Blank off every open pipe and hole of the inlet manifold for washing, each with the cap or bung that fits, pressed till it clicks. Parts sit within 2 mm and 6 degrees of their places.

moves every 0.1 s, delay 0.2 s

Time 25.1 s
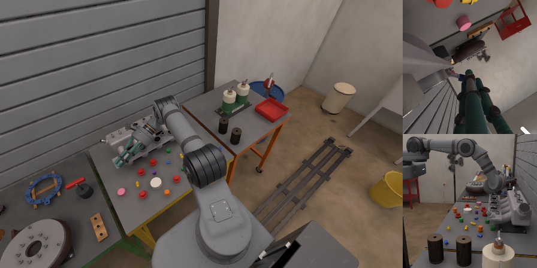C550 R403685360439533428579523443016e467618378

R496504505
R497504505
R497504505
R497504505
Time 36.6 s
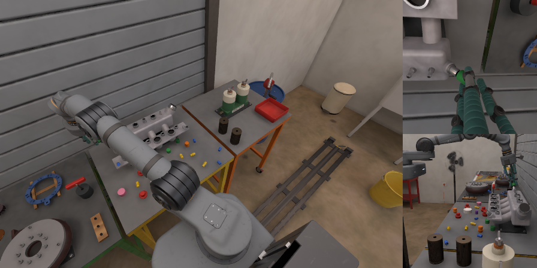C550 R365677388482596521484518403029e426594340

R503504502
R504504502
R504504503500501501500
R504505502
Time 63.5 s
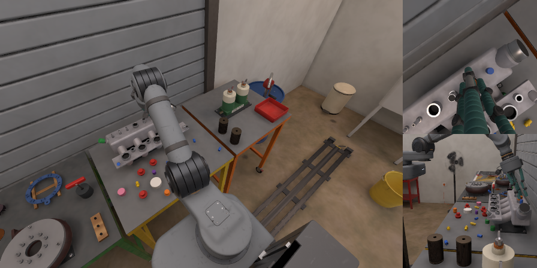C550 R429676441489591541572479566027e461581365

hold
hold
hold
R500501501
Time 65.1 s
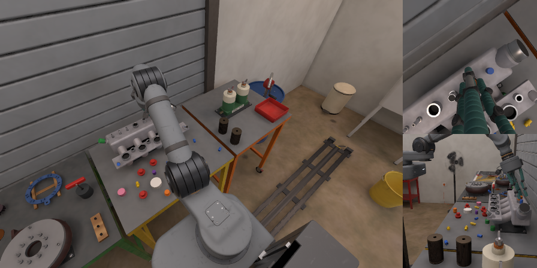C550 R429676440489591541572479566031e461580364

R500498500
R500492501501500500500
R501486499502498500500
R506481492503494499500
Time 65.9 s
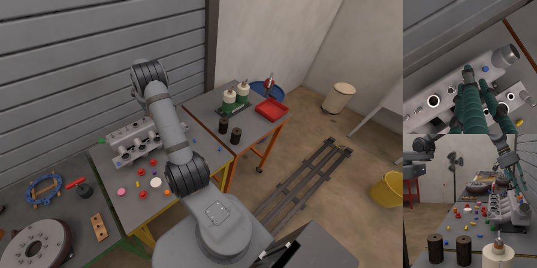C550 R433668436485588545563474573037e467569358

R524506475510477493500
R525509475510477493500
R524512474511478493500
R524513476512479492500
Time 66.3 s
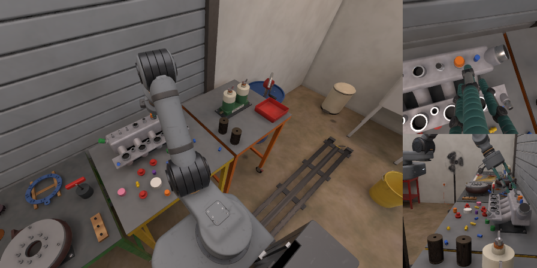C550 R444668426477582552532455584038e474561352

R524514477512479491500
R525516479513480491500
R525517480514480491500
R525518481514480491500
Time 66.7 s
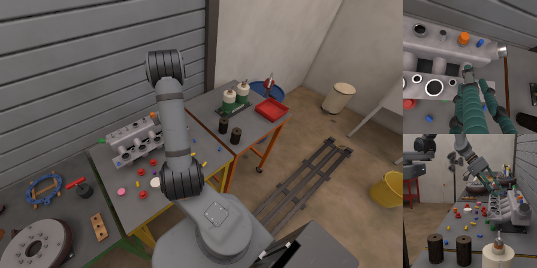C550 R455674415470575559499438578037e481564355

R523519482514481490500
R523521483515482490500
R522522484516482490500e545540498
R522523487516482490500
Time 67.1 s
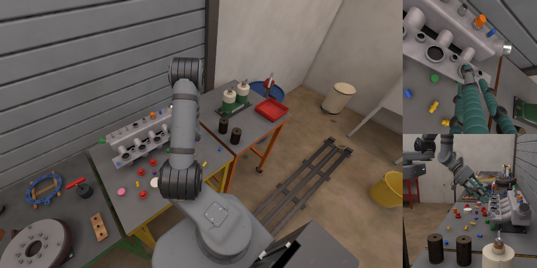C550 R466683406463567564468426559037e497577364

R521525486518482488500e547544488
R520527492518484489500
R516528498517485489500
R509528506517486488500
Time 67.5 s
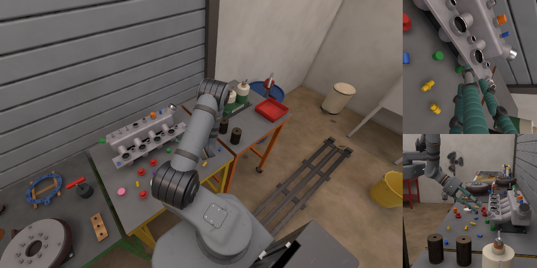C550 R475693401455556569443422527037e516597360

R502525512518486488500
R494521517518487488500
R489517522517489488500
R485513523514491490500
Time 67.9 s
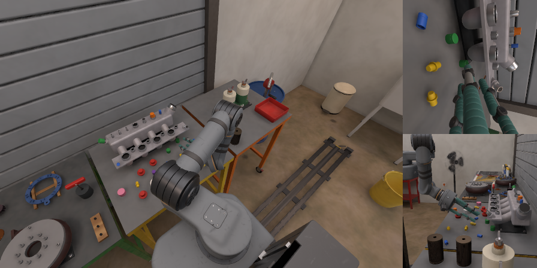C550 R478705404448546572428431492037e523615361

R485509521510494493500
R488506517505498496500
R492504511502500499500
R496502505
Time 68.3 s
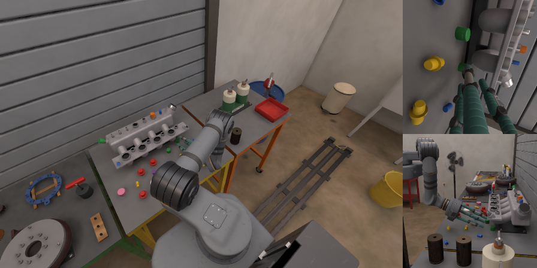C550 R472710413444539573422445470037e515623364

hold
hold
hold
R496502505499501500500
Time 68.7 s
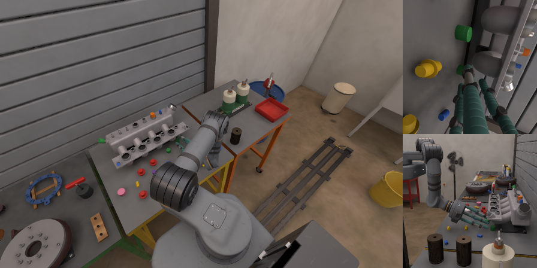C550 R470711415444538574422445470037e513624364

R491505510
R488507512499500500500
R490507513
R493505510
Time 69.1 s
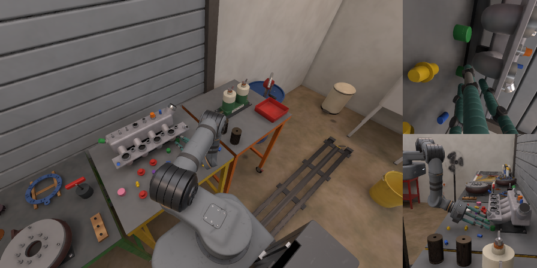C550 R468712418445539574422445471038e509625366

R496503506
hold
hold
R500500500
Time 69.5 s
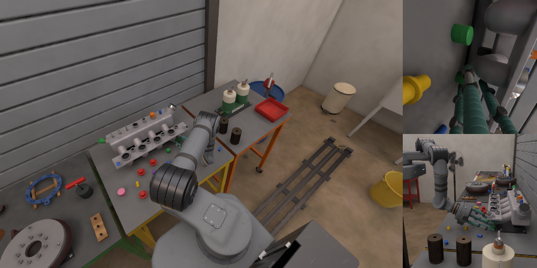C550 R465714422445539574422444471038e505626366

hold
R500500500500500500489
hold
hold
hold
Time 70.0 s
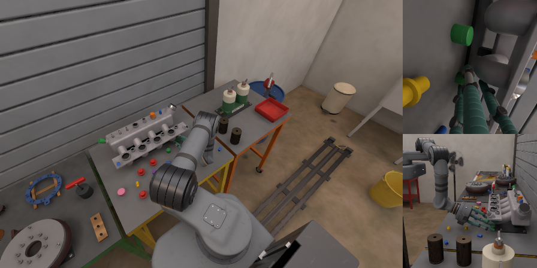C550 R465714422445539574422444471034e505626366

hold
R500501500500500500495
hold
hold
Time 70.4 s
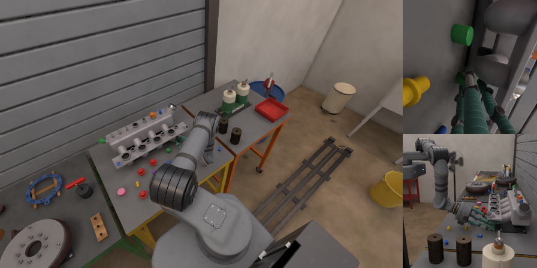C550 R465714422445539574422444471029e505626366

R501500500
R503499497
R506499493
R510499487
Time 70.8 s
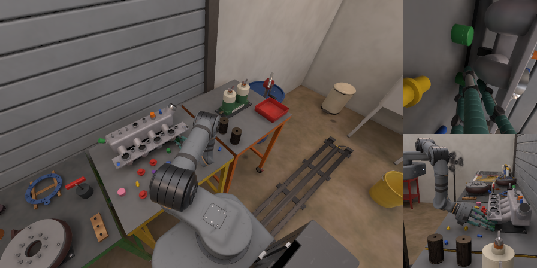C550 R465714421445539574422444471029e506626366

R513499483
R515499481
R514500481
R512500484
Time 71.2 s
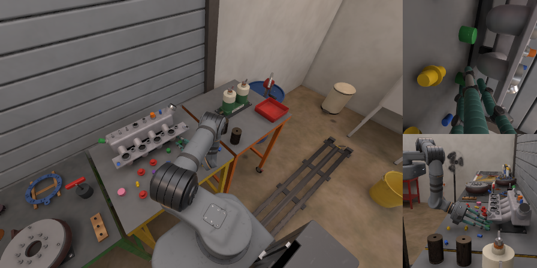C550 R471714414445539574422445471029e513626364

R510500488
R507501492
R504502495
hold
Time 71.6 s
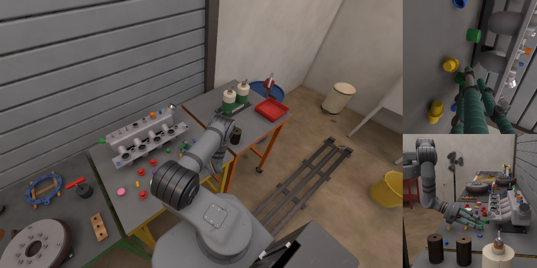C550 R475714409445539574422445471029e520627361

R501501499
hold
R500500500
R500500500500500499510
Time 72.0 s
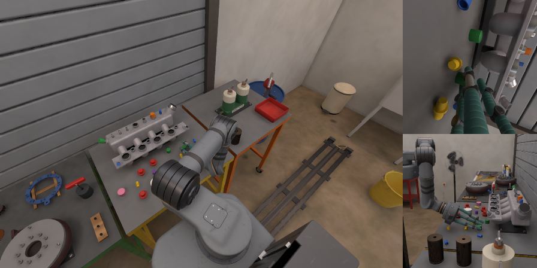C550 R476714408445539574422445471029e521627361

R500499499500500500508
R501497498500500500500
R505495494
R509493489
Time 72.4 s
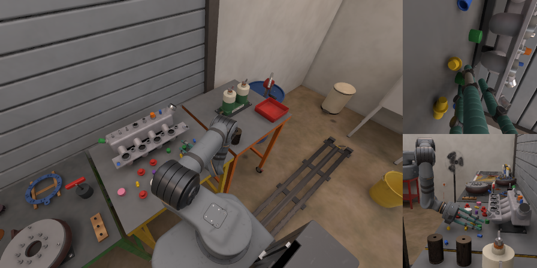C550 R476714407445539574422445471037e522627361

R511492487
R510493487
R506496492
hold
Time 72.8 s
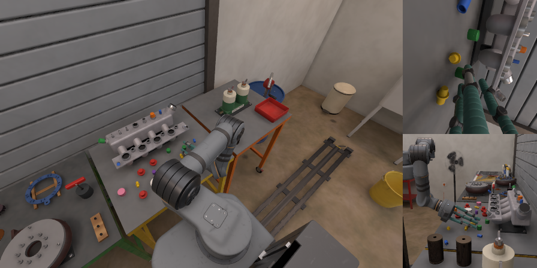C550 R480711402445540574422445471037e528624358

hold
hold
R502498497498500498504
R505496494497499495500
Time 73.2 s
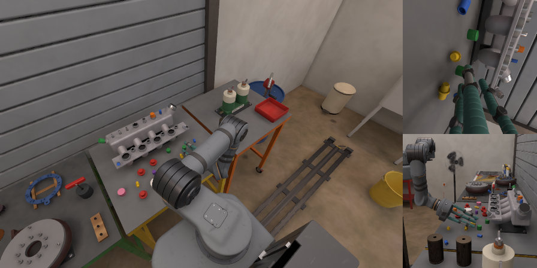C550 R480710402445539574422445471037e529624357

R504494495494498491500
R501493498491497487500
R497493501489496485500
R496496503490496486500
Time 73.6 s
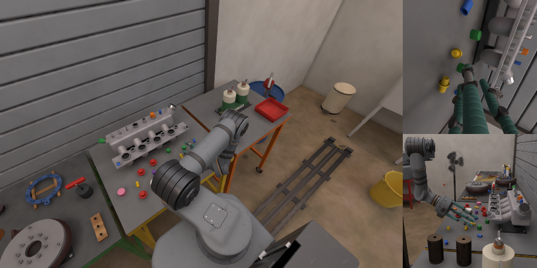C550 R482708400449553568416453474041e526611358

R496500505493497491500
R496504506496499496500
R497504504499500498500
hold
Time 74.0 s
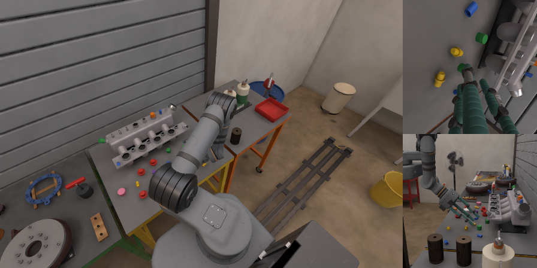C550 R480708402455567559411462475041e515599360

hold
hold
R498504504
R495508507
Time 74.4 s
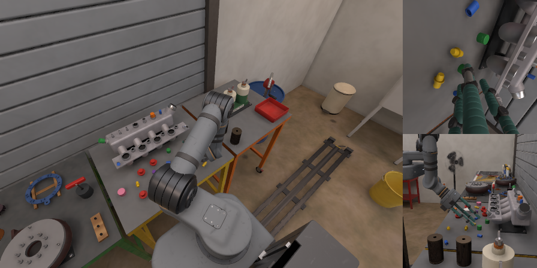C550 R480708402456567560411463475041e514600361

R493509508
R494508507
R494508507
R495508507
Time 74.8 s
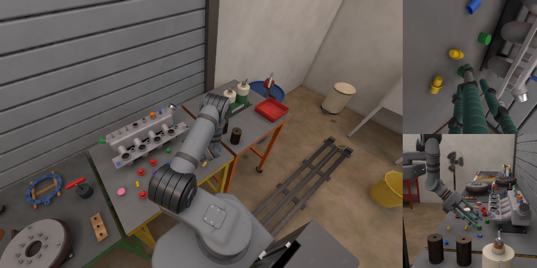C550 R477712405455567560411463475041e511603363

R496506506
R498504503
hold
R500500500
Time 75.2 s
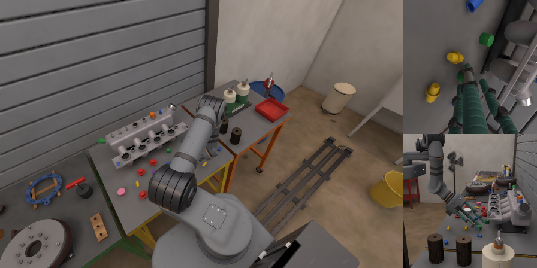C550 R476714407456567560411463475041e509606364

hold
hold
R500500500500500500460
R500500500500500500460
R500500500500500500460
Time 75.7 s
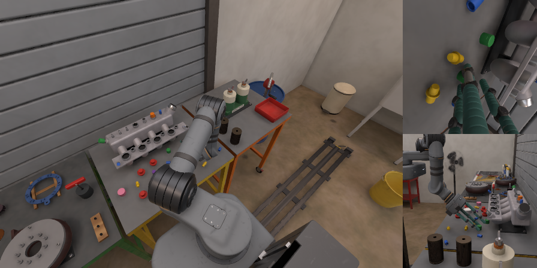C550 R476714408456567560411463475041e509606364

hold
hold
hold
hold
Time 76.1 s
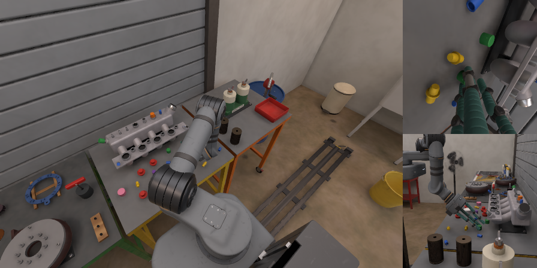C550 R475714408456567560411463475029e509606364

hold
R500496500
R500490500
R501482500502500502500
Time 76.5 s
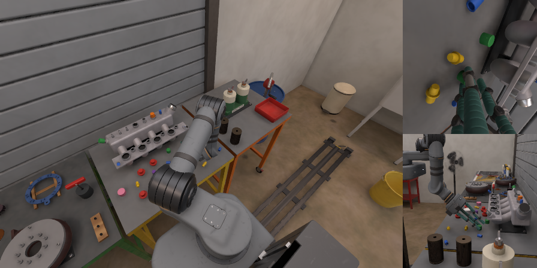C550 R475714408456567560411463475029e509605364

R502474501506501505500
R505469504511503509500
R509467506515504514500
R512466507518504517500
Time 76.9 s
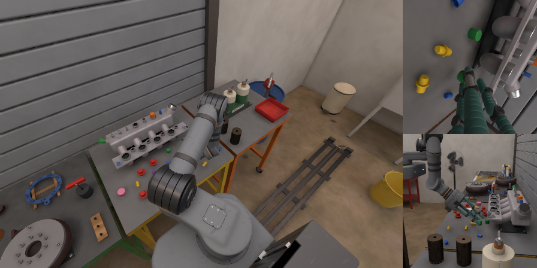C550 R477703408453558566412460474029e512601361

R515466508520504517500
R516467509520504517500
R516468510520504518500
R513474512518503517500
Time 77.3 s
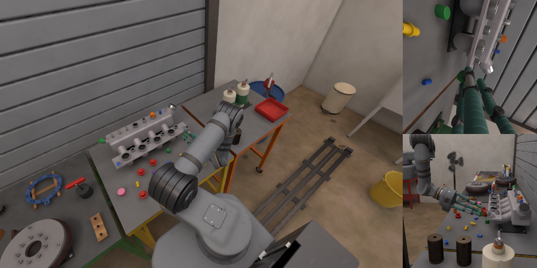C550 R483689412447526581422448466029e525611357

R507485514515502513500
R500496513510501509500
R496505510505501504500
R496507506502501501500
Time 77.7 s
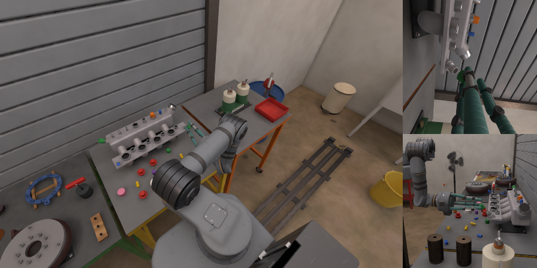C550 R486681417447497585432442455029e528625358

hold
hold
R500500500
hold
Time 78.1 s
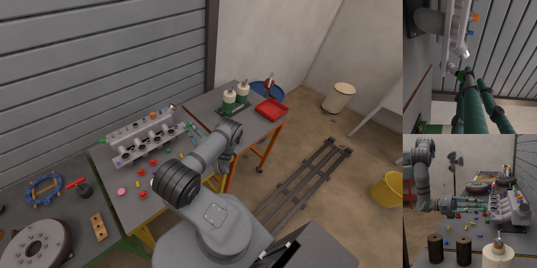C550 R485683419448495585432443455029e526628359

R499501500
R499503500500501500500
R498504501
R497504503
R497504503
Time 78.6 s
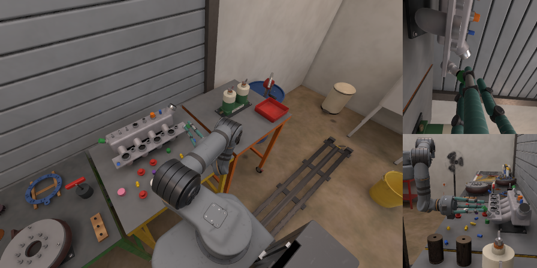C550 R484684419448495586431443455029e525629359

R498504503
R498504503
R497504503
R497504504
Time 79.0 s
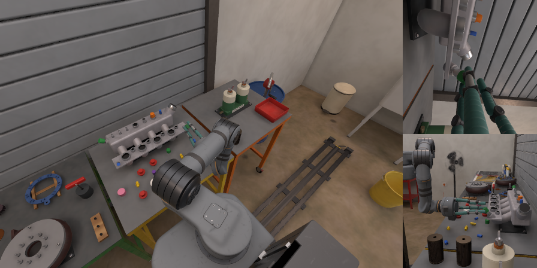C550 R483686420448495586431443455029e523630360

R497504504
R498504503
R497504503
R497505504
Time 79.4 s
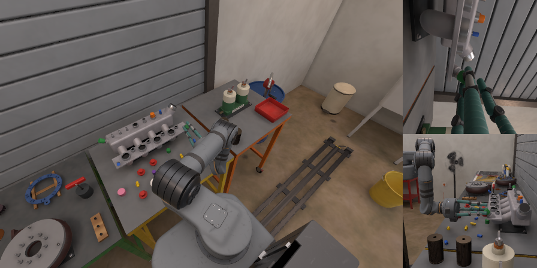C550 R482687422448495586431443455029e522632360

R496506505
R495508507
R494509508
R493510509
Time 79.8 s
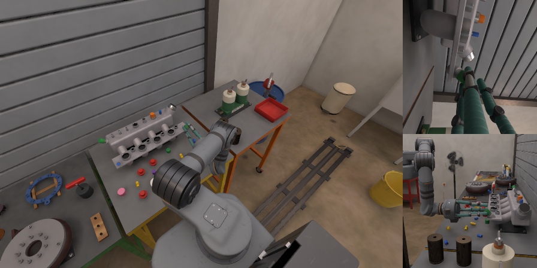C550 R482688423448493585432443454029e520634362

R492512511
R491514512
R498503504498500499500
hold
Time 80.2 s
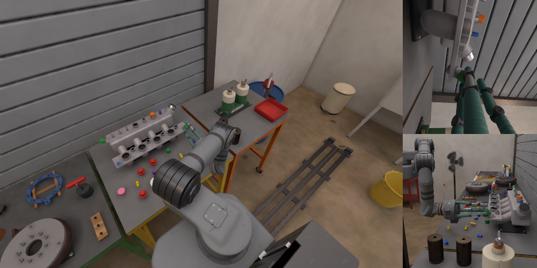C550 R481688424448492585432443453029e519636363

R498502503
hold
hold
hold
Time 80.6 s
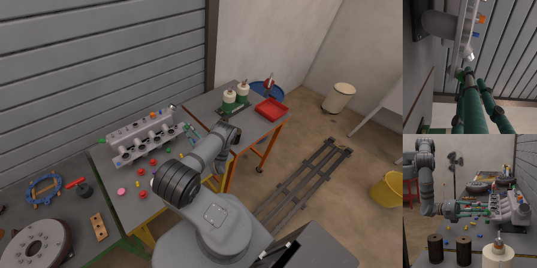C550 R482688422448493585432443454028e521634361

R498501502498501499500
hold
hold
R500501501
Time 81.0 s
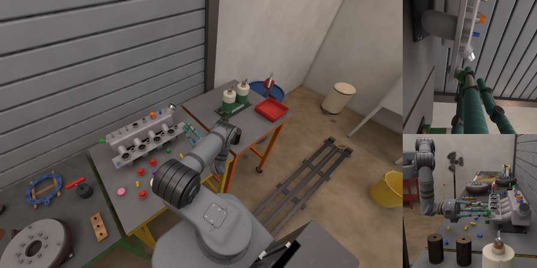C550 R482688422448495586431443455028e521633361

hold
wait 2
R500500500500500500500
hold
hold
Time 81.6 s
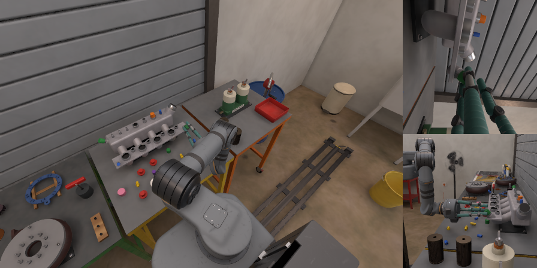C550 R482688422448495585432442455028e521633360

hold
R500500500500500500513
hold
hold
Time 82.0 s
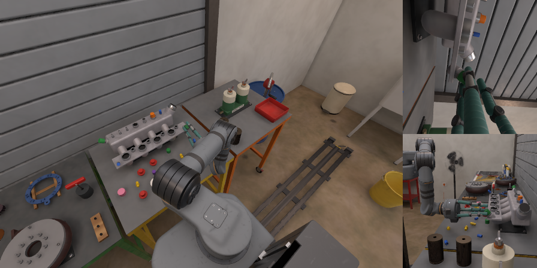C550 R482688422448495585432442455029e522633360

hold
hold
R502497498
R505492494
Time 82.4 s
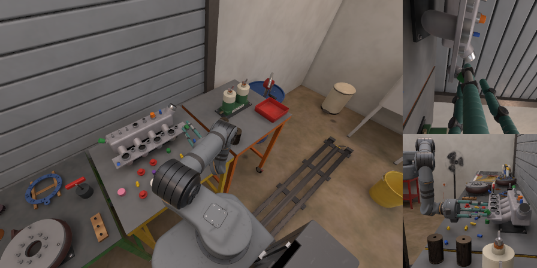C550 R482688422448495585432442455042e522633360

R507488487498500498500
R507485479495500496500
R498493472490498491500
R483508466485497486500
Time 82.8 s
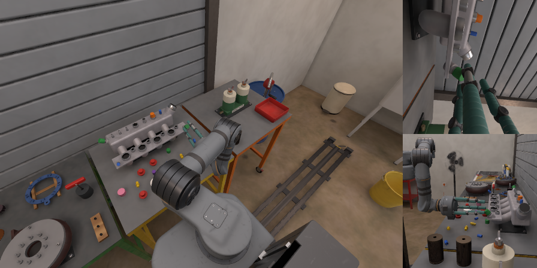C550 R485683416449500586430443458042e526625357

R470520465482496483500
R464528467480495483500
R463533471479494483500
R463535475479494482500
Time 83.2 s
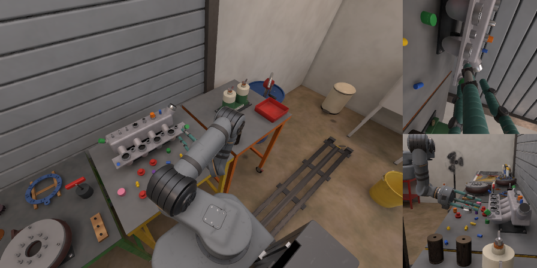C550 R474690402449533579419450468042e520608355

R468532483482495484500
R474527493485496488500
R482521501490498493500
R490514507496499496500
